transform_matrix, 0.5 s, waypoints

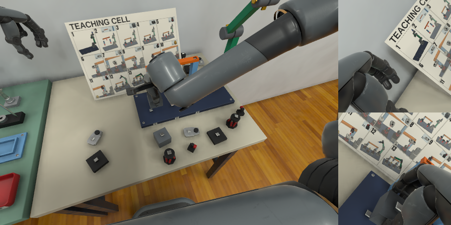R 504 -34 97, 0 -1 -100, 99 12 0, 41, tips 16 17 123, 26 75 125, 6 75 125, -14 43 57. L 633 304 254, 0 1 -100, -96 29 0, 45, tips 17 -16 123, 26 -78 124, 6 -77 125, -13 -40 66. Base. Head -11 54. Camera 122 -15 523, 57 -12 -81, -20 -98 0
right matrix: -0.122 0.992 0.001 0.504 0.992 0.122 -0.005 -0.034 -0.005 0.001 -1.000 0.097; gripper: 0.041; thumb: 0.016 0.017 0.123; index: 0.026 0.075 0.125; middle: 0.006 0.075 0.125; ring: -0.014 0.043 0.057
left matrix: -0.290 -0.957 -0.003 0.633 -0.957 0.290 0.006 0.304 -0.005 0.005 -1.000 0.254; gripper: 0.045; thumb: 0.017 -0.016 0.123; index: 0.026 -0.078 0.124; middle: 0.006 -0.077 0.125; ring: -0.013 -0.040 0.066
base: 0.000 0.000 0.000
head: -0.199 0.947

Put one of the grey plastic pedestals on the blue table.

right matrix: -0.113 0.993 -0.017 0.504 0.994 0.113 -0.012 -0.019 -0.010 -0.018 -1.000 0.076; gripper: 0.027; thumb: 0.021 0.055 0.111; index: 0.024 0.054 0.120; middle: 0.006 0.054 0.118; ring: -0.013 0.043 0.056
left matrix: -0.290 -0.957 -0.003 0.633 -0.957 0.290 0.006 0.304 -0.005 0.004 -1.000 0.254; index: 0.026 -0.077 0.124; middle: 0.006 -0.077 0.124; ring: -0.013 -0.040 0.067
